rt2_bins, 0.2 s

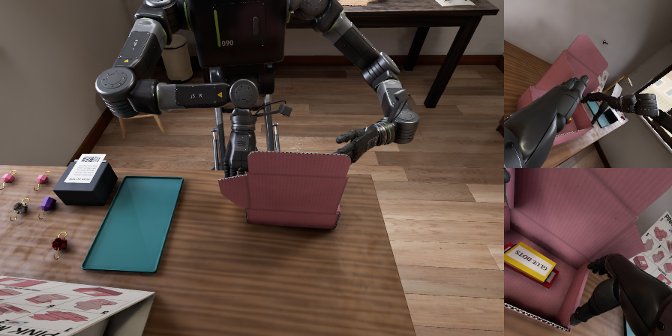R 487 -16 870, 1 1 -100, 98 -22 1, 92, tips 15 -7 125, 20 101 126, 4 99 126, -12 102 122, -28 99 105. L 437 184 954, -40 -91 -8, -91 40 -5, 30, tips 56 -104 75, 27 -143 97, 5 -154 101, -18 -145 97, -40 -123 85. Base. Camera 977 -29 1454, -67 3 -74, 9 100 -4

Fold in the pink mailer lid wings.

0 128 128 128 128 128 128 49 128 128 128 128 128 128 128 128 128 128 128 128 128 128 128 117 145 109 159 86 102 176 128 128 128 128 128 128 129 128 128 128 128 128 128 128 128 128 128 128
